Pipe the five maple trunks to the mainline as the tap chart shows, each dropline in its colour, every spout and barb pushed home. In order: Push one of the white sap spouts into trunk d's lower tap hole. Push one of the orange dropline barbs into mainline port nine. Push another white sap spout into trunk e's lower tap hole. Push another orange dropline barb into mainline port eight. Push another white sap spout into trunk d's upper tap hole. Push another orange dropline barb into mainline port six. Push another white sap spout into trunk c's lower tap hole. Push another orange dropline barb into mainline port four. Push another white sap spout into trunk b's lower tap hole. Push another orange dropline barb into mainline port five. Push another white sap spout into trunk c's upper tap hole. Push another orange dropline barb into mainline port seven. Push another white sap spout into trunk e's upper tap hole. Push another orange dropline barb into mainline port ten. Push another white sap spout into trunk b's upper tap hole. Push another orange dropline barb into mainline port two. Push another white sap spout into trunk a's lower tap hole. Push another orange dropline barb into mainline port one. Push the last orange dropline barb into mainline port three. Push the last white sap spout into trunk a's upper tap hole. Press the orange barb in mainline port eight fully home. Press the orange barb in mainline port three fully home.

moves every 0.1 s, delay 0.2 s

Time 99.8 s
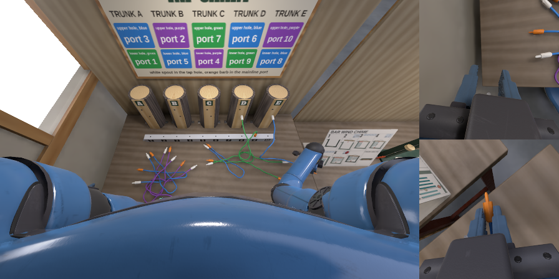C562 R653708309541589480453502412015e573646265 L362662275477584550592536483036e446650243 E500562

R458478523520506516500
R450489528521506517500
R446494530521506517500
R445495530520507518500
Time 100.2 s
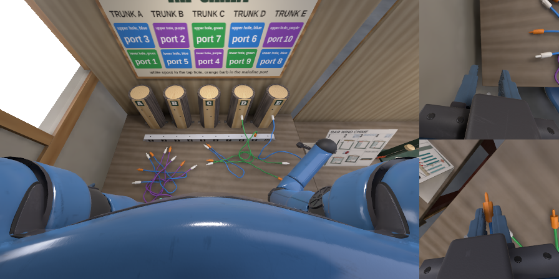C562 R639696317522597502444515418015e570648261 L362662275477584550592536483036e446650244 E500562

R445495530520507519500
R445494530520506520500
R446493530519506520500
R446493529518506520500
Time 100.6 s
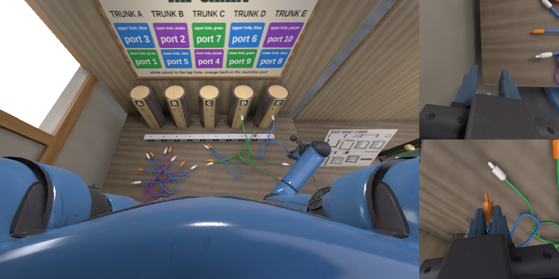C562 R615693329497595530432520430015e563649255 L362662275477584550592536483036e446650243 E500562

R445492529518505521500
R446492529518505522500
R449494529517505521500
R453497527516504520500
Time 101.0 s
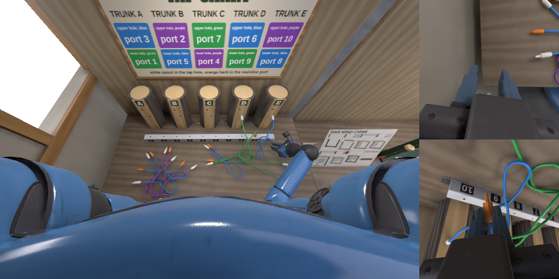C562 R591689342474580555421515441015e557650249 L362662275477584550592536483036e446650243 E500562

R463505524513503517500
R474513521509502514500
R484516516506502509500
R492514511504501505500
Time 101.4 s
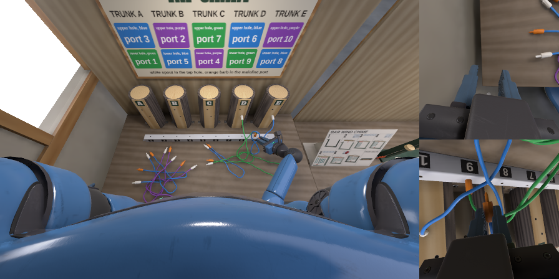C562 R573690353458557570416504447015e554650245 L362662275477584550592536483036e446650244 E500562

R497508505
R499503501
hold
hold
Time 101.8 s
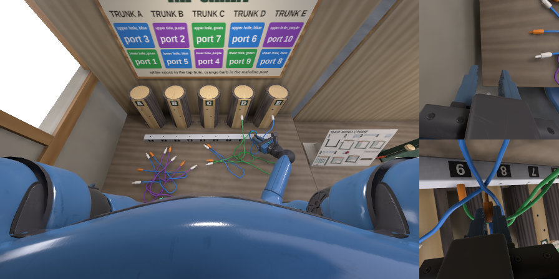C562 R569694356455551573415500448015e555650246 L362662275477584550592536482036e446650243 E500562

hold
hold
R493501506500500501500
R485501511
R479501515
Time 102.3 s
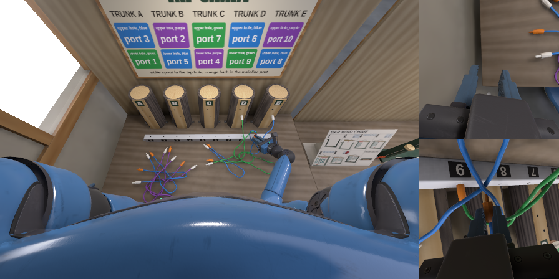C562 R569694357455551573415501448015e555650246 L362662275477584550592536483036e446650243 E500562

R476502518
R476502519
R478503517
R485507511
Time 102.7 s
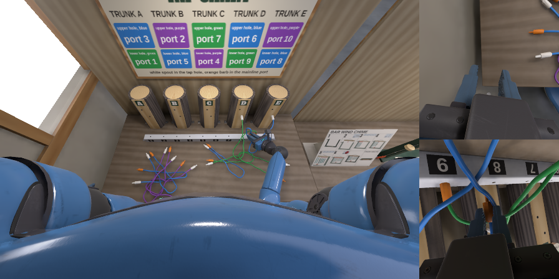C562 R561695363455551573415500448015e555650248 L362662275477584550592536483036e446650244 E500562

R492509505
R496510502
R499510501
R500509500
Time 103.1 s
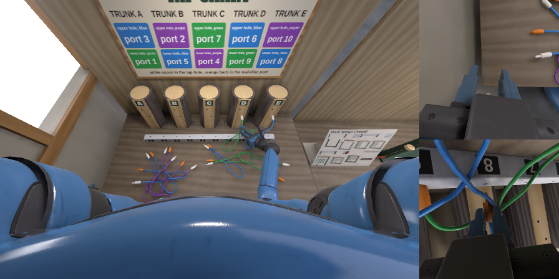C562 R554698368455551574415500448015e556650251 L362662275477584550592536483036e446650243 E500562

R499509500
hold
hold
hold
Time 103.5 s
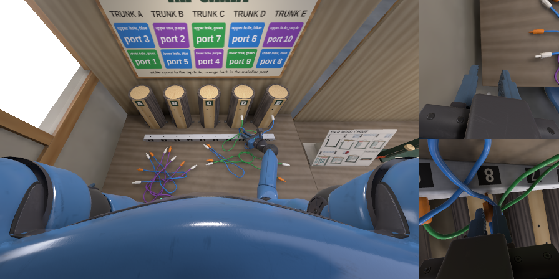C562 R554702368455550574415500448015e556650252 L362662275477584550592536483036e446650244 E500562

R500505500
R500508500
R499510501
R499512501
